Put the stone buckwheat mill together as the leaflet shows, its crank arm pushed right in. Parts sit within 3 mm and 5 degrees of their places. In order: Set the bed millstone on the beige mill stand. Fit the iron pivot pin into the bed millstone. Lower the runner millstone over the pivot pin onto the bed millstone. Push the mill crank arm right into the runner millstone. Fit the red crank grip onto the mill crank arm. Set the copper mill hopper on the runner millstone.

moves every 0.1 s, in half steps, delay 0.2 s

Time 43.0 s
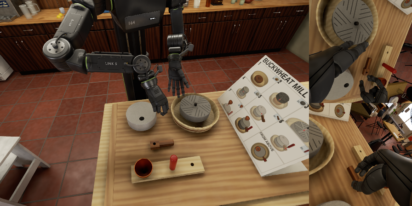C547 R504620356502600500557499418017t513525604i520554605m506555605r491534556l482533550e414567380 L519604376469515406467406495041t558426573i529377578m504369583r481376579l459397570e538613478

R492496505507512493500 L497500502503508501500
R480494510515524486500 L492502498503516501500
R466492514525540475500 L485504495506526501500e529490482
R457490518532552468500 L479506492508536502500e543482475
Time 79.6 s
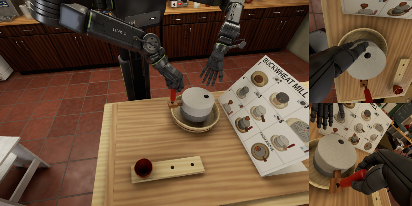C547 R517603373502600500592498461018t513524604i520554605m506555605r492535547l482535543e427527374 L558601388442528424484404478040t558426573i529378579m505369583r481377580l459397570e599552487

R498500504
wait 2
R497502502497500502500
R497504502492500503500
R496508505
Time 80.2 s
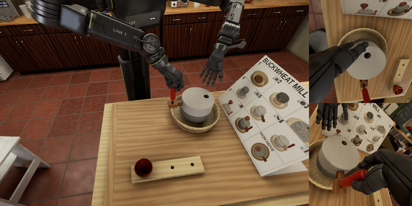C547 R518604374502600501593498462018t513524604i520554605m506555605r492535547l482535543e427527374 L558601387442528424484404478040t558426573i529378579m505369583r481377580l459397570e599552487

R498510504
R498512504
R498512501
R498512501
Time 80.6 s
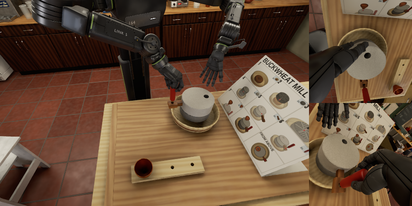C547 R517605374501600498593498462018t513524604i520554605m506555605r492535547l482535543e428528373 L558601387442528424484404478040t558426573i529378579m505369583r481377580l459397570e599552487

R498512501
R498512501
R498512501e509506499
R499512503e509506499
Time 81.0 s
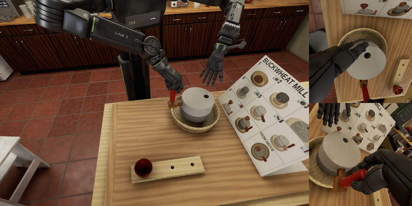C547 R517607374501600497593498462018t513524604i520554605m506555605r492535547l482535543e428530373 L558601387442528424484404478040t558426573i529378579m505369583r481377580l459397570e599552487

R498512504e509506499
R498512504
R498512501
hold
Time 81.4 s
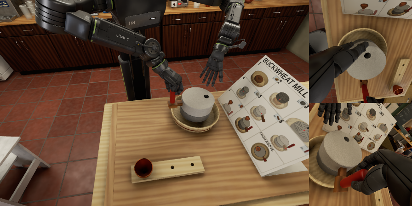C547 R517609374501600497593498462018t513524604i520554605m506555605r492535547l482535543e429531373 L558601387442528424484404478040t558426573i529378579m505369583r481377580l459397570e599552487

R498504501
hold
hold
Rt501516495i499492498m499490496
Rt500505499i500497499m500497499
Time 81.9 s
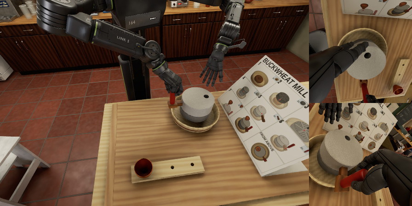C547 R517611374501600497593498462018t513524604i520554605m506555605r492535547l482535543e429532373 L558601388442528423484404478040t558426573i529378579m505369583r481377580l459397570e599552487

Rt500499500i500501500m500501500
Rt500499500i500502500
Rt500499500i500502500m500502500
Rt500498500i500502500m500502500
Rt500495500i500505500m500506500r500500501l500499501
Rt500495500i500505500r500499504l500499503
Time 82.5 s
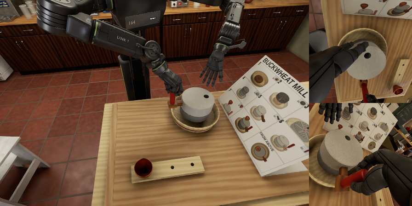C547 R517611374501600497593498462023t513521605i520556605m505557605r492535547l482535543e429532373 L558601387442528424484404478040t558426573i529378579m505369583r481377580l459397570e599552487

Ri500504500r500499503
Rm500501500r500499505l501498503
R498496501i500501500l501499504
R498482501r500500504
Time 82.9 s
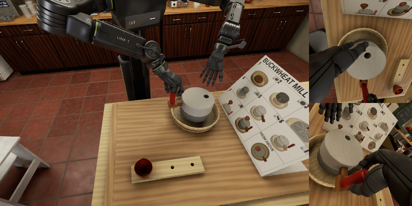C547 R517611374501600497593498462033t513516605i520561605m505563605r492534550l482534545e429532373 L558601387442528424484404478040t558426573i529378579m505369583r481377580l459397570e599552487

R498464501r500500502
R497446502l500500501
R496436498500502500500t500497500i500503500m500503500r500500501
R488452481500506500500t500492500i500509500m500508500
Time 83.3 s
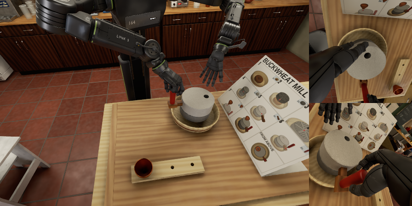C547 R517609374501600497593498462034t513516605i520562605m505563605r492534555l482533549e429530373 L558601387442528424484404478040t558426573i529378579m505369583r481377580l459397570e599552487

R479478459500514500500t500487500i500514500m500513500e482482504
R464510428500524500500t500483500i500516500m500516500e479506501
R452534400500534500500t500483500i500516500m500516500e476522499
R442550381500540500500e477530498
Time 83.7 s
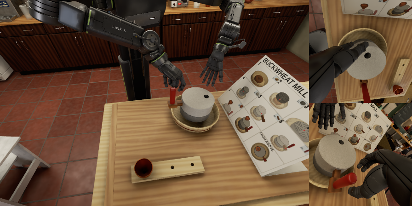C547 R516601371501600497592498460049t513509605i520571605m505570605r492534556l482533550e426525374 L558601388442528423484404478040t558426573i529378579m505369583r481377580l459397570e599552487

R436556372502542499500e479544497
R434560369502544499500e479556497
R433560367503544501500e486558497
R433560367501544502500
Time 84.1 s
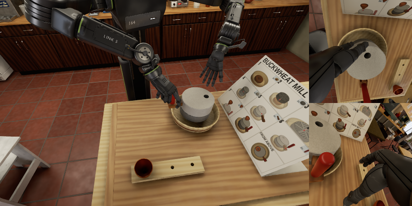C547 R509608354501600498582498443081t513493604i520587605m506586606r492534556l482533550e423529374 L558601387442528424484404478040t558426573i529378579m505369583r481377580l459397570e599552487

R433560367501544502500
R435560366500546500500
R435560366500546500500
R438560371500544500500
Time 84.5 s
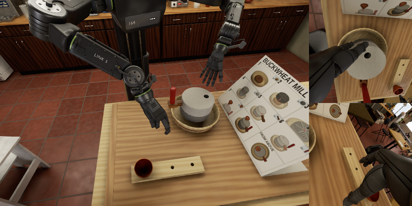C547 R500617333500600500567500425081t513492604i520587605m506586606r492534556l482533550e421537373 L558601387442528423484404478040t558426573i529378579m505369583r481377580l459397570e599552487

R442558381500540500500
R454554408498530501500
R469546439497522499500
R483532468e535532504
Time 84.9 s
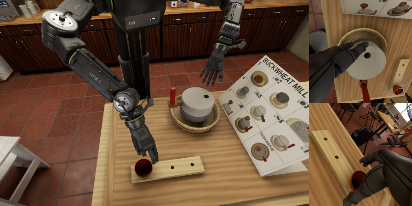C547 R490627313500600501547501412081t513492604i520587605m506586606r492534556l482533550e426546373 L558601387442528423484404477040t558426573i529378579m505369583r481377580l459397570e599552487

hold
hold
hold
hold
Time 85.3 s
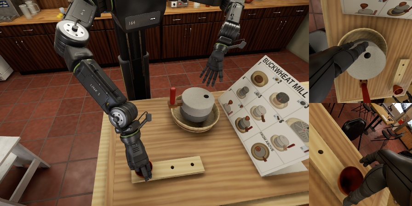C547 R487633304500600501539500408081t513492604i520587605m506586606r492534556l482533550e432552374 L558601387442528423484404478040t558426573i529378579m505369583r481377580l459397570e599552487

hold
hold
R499514503
R499528503
R499536503
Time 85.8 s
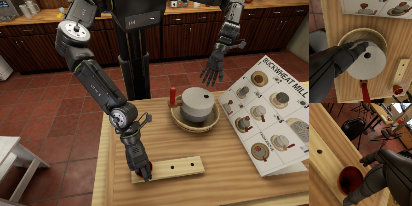C547 R487633304500600500539500408081t513492604i520587605m506586606r492534556l482533550e432552374 L558601387442528424484404478040t558426573i529378579m505369583r481377580l459397570e599552487

R499534503t500504500i500498500m500498499
R498524504t500507500i500496500m500496499
Ri500496500m500495500
Rt500506500i500495500m500494501
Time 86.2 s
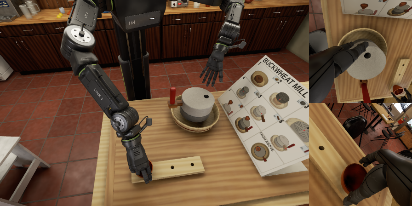C547 R487639304500600500539500408078t513495604i520585606m505585605r492534556l482533550e434556374 L558601387442528424484404477040t558426573i529378579m505369583r481377580l459397570e599552487

Rt499506500i500495500m500494500
Rt499507500i500495500m500495500
Rt500506500i500496500m500495500
R499498503t500502500i500499500m500499500
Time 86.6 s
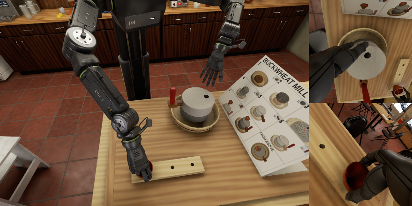C547 R487640304500600500539500408064t513502604i520578605m505578605r492534556l482533550e435557375 L558601387442528424484404478040t558426573i529378579m505369583r481377580l459397570e599552487

Rt501509500i500497500m500496500r500500499
Rt501517500i499494501m500493500r500500497l500500498
R498496504t501521499i499491500m500490499
R498488504l501500498
R498480504t500520499i499490500m500489499r500500498l501501498
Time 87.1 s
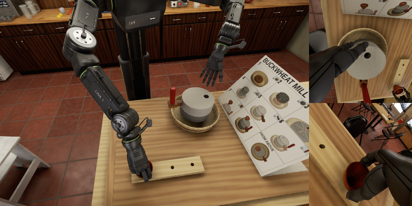C547 R487640304500600500539500408061t513504604i520577606m505577605r492534554l482533549e435557375 L558601387442528424484404478040t558426573i529378579m505369583r481377580l459397570e599552487

R499466503r500500498
R501458506r500500498l500500498
R512450516500498500500
R531448530500496500500r499500498l500500498e497456492
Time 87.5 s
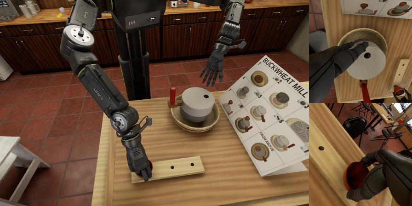C547 R487637304500600500539500408060t512504605i520576605m505577605r492534551l483534546e434555374 L558601387442528424484404478040t558426573i529378579m505369583r481377580l459397570e599552487

R560448554500492500500
R586450576500488500500t501520498r500500498l500501498
R602448592500486500500
R612448600500484500500
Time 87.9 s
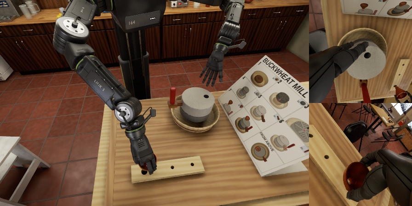C547 R492629309500600500541500409060t512504605i520576605m505577605r491534549l482534544e432549373 L558601387442528424484404478040t558426573i529378579m505369583r481377580l459397570e599552487

R614446603500484500500r500501499l500501499e547462499
R614448603500482500500
R614448603500482500500
R614448603502482499500
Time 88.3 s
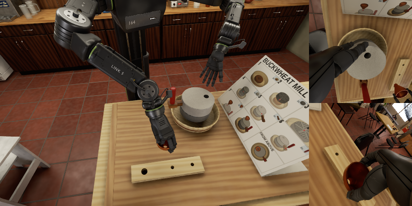C547 R510622324500600500548500412060t512504604i520576605m505577605r492534548l482535543e436543373 L558601387442528424484404478040t558426573i529378579m505369583r481377580l459397570e599552487

R612450604502482499500r499501499e568474511
R612452607502480499500e573472515
R608456612500478500500
R605458616500476500500
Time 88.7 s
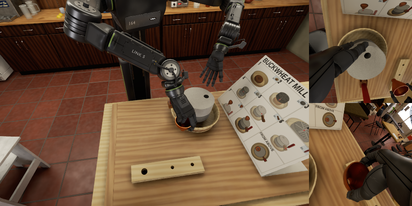C547 R527614340500600500556500417060t512504604i520576605m505577605r491535547l482535543e445538374 L558601387442528424484404478040t558426573i529378579m505369583r481377580l459397570e599552487

R603464622500474500500
R596470626500470500500e574488527
R589476626502468499500e569492527
R578482621502468499500e567496529
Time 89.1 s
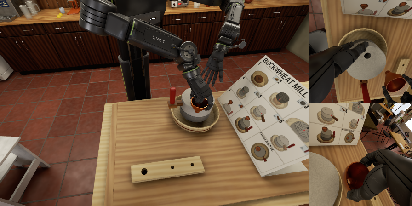C547 R544608358500600500567500426060t512504604i520576605m505577605r491536547l482535543e456535377 L558601388442528424484404478040t558426573i529378579m505369583r481377580l459397570e599552487

R561496597502474499500e554502525
R541510569500482500500
R522514538
hold
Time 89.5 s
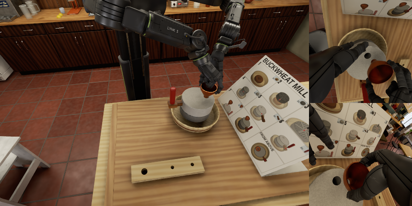C547 R556606376500600500578500437060t512504604i520576605m505577605r491536547l482535543e467533381 L559601388442528423484404478040t558426573i529378579m505369583r481377580l459397570e599552487

hold
hold
R497498502
hold
hold
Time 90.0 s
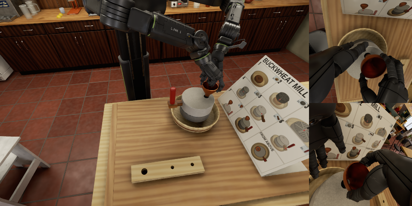C547 R558608379500600500579500439060t512504604i520576605m505577605r491536547l482535543e470534383 L558601387442528424484404478040t558426573i529378579m505369583r481377580l459397570e599552487

hold
hold
R494498499
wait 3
R498498501
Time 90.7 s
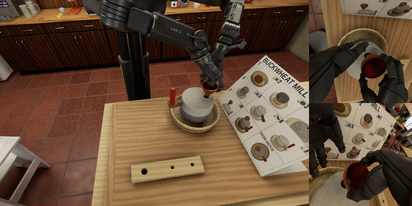C547 R558608379500600500579500439060t512504604i520576605m505577605r491536547l482535543e470534383 L558601388442528424484404478040t558426573i529378579m505369583r481377580l459397570e599552487

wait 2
R495502503
R494506506497500499500
R493508504
hold
Rt502520499r500501500
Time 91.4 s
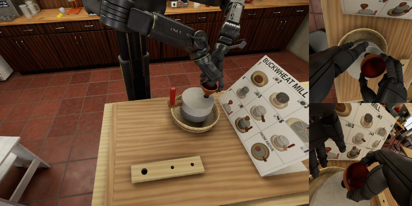C547 R558608379500600500579500439060t512504604i520576605m505577605r491536547l482535543e470535383 L559601388442528424484404478040t558426573i529378579m505369583r481377580l459397570e599552487

hold
hold
R497500502
R497502502501500502500
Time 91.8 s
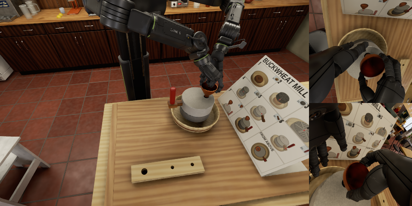C547 R558609379500600499579500439060t513504605i520576605m505577605r491536547l482535543e470535383 L559601388442528424484404478040t558426573i529378579m505369583r481377580l459397570e599552487

hold
hold
hold
hold
R497500502
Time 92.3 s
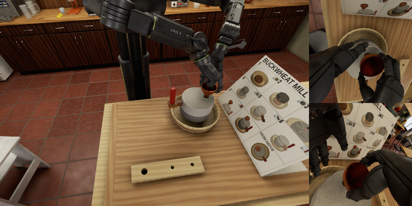C547 R558609380499600500579501439060t513504605i520576605m505577605r491536547l482535543e470535383 L559601388442528424484404478040t558426573i529378579m505369583r481377580l459397570e599552487

R497504502
R498510501
R498512501
R498514501
R497514502
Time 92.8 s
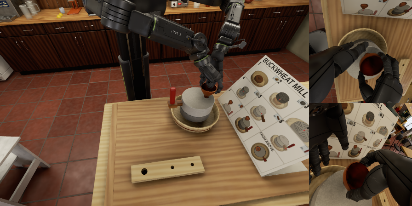C547 R558610380499600500579501439060t513504605i520576605m505577605r491536547l482535543e470536383 L558601388442528424484404478040t558426573i529378579m505369583r481377580l459397570e599552487

R497514502
R497514502
R497510502t500520498
R497506502
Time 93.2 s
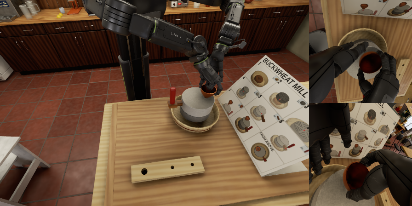C547 R558613380499600500579501439060t513504605i520576605m505577605r491536547l482535543e471538383 L558601388442528424484404478040t558426573i529378579m505369583r481377580l459397570e599552487

hold
hold
hold
Rt500510500i500495501m500495500
Rt501500500i500500501m500499500
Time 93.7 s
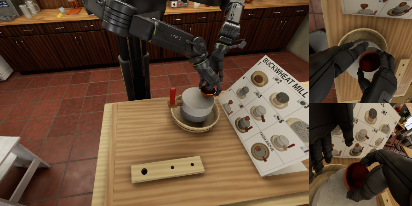C547 R558614380499600499579500439060t512504604i520576605m505577605r491536547l482535543e471539383 L558601388442528423484404478040t558426573i529378579m505369583r481377580l459397570e599552487

Rt500499500i500501500m500501500
Rt500499500i500502500m500502500
Rt500499500i500502499m500502500
Rt500498500i500503500m500503500
Rt500492500i500507500m500507500r500498502l500499503
Rt500493500i500505500m500505500r500499503
Rm500502500r500498505l500498505
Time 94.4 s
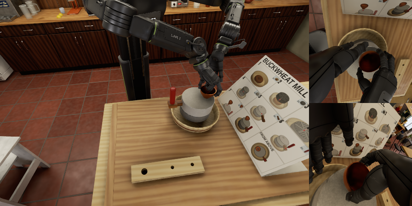C547 R558614380499600500579501439068t512500604i520581605m505581605r491536547l482535543e471539383 L558601388442528424484404478040t558426573i529378579m505369583r481377580l459397570e599552487

Rr500500504
R496488500r500500502l500500502
R496470500r500500502l501500501
R485454495l501500501 L506496506
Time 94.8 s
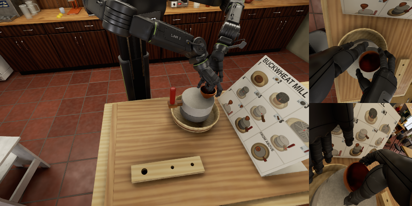C547 R558614380499600500579501439078t512494604i520585605m505584605r491534552l481533548e471539383 L558601388442528424484404478040t558426573i529378579m505369583r481377580l459397570e599552487

R467448485r500500502e467462485 L523492514
R436446469l500500502e439452474 L546486525
R402444453r500500501 L570480536
R376442441 L588476546
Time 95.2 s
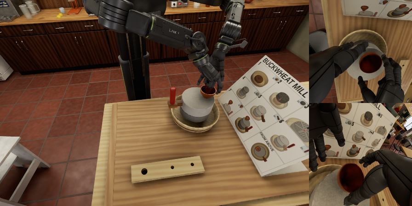C547 R555608378499600499579500439078t512494604i520585605m505584605r491534554l482533549e468535382 L561601389442528424484404478040t558426573i529378579m505369583r481377580l459397570e600552488

R360440434r500499501e359448468 L599474553
R353440431 L606472556
R352438430 L610470559
R353440431 L609470557
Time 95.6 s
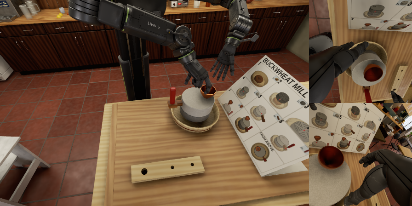C547 R537599369499600499579500439078t512494604i520585605m505584605r491534555l482533550e452527376 L574597396442528424484404477040t558426573i529378579m505369583r481377580l459397570e601550497

R356440432e358468511 L601472552
R373448440e376476516 L584476544
R396458452e403482518 L564482535
R428472467e436490514 L541486524
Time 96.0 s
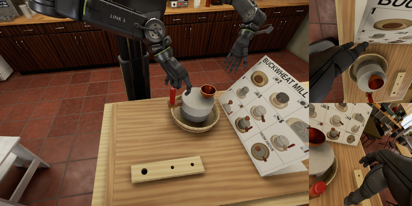C547 R516590357500600499579500439078t512494604i520585605m505584605r491534556l482533550e428521375 L591593404442528424484404478040t558426573i529378579m505369583r481377580l459397570e601547506

L523494514
hold
hold
R496498500
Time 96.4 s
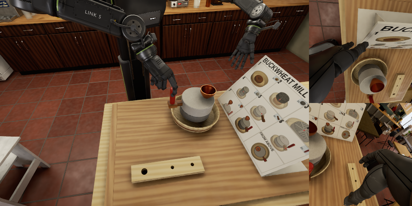C547 R505586352499600499579500439078t512494604i520585605m505584605r491534556l482533550e415519377 L598591408442528423484404478040t558426573i529378579m505369583r481377580l459397570e600546509

hold
hold
hold
hold
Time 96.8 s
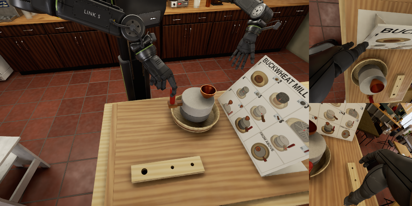C547 R504585352499600500579501439078t512494604i520585605m505584605r491534556l482533550e415519377 L598591408442528423484404478040t558426573i529378579m505369583r481377580l459397570e600546510

hold
hold
hold
hold
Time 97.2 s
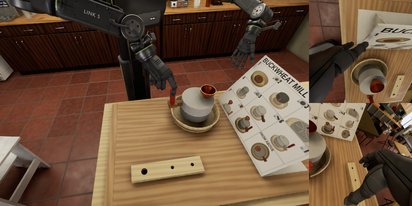C547 R504585352499600500579501439078t512494604i520585605m505584605r491534556l482533550e414519377 L598591408442528423484404478040t558426573i529378579m505369583r481377580l459397570e600546510

done
